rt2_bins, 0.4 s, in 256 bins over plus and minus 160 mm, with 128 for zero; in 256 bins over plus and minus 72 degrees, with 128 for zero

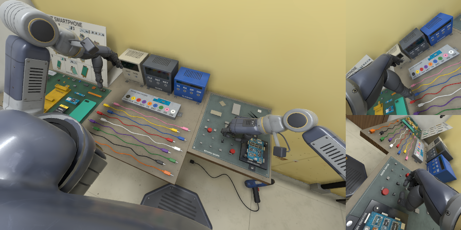R 418 -109 34, 0 3 -100, 4 100 3, 8, tips 18 31 107, 18 63 108, 6 43 74, -10 40 66, -21 40 59. L 390 393 235, 0 0 -100, -100 0 0, 96, tips 15 12 123, 21 -106 124, 4 -106 125, -13 -107 122, -28 -104 102. Base. Camera 99 28 571, 52 21 -83, 37 -93 0

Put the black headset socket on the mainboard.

0 122 147 125 128 128 128 234 128 128 128 128 128 128 128 128 128 128 128 128 128 128 128 128 128 128 128 128 128 0 128 128 128 128 128 128 128 128 128 128 128 128 128 128 128 128 128 128
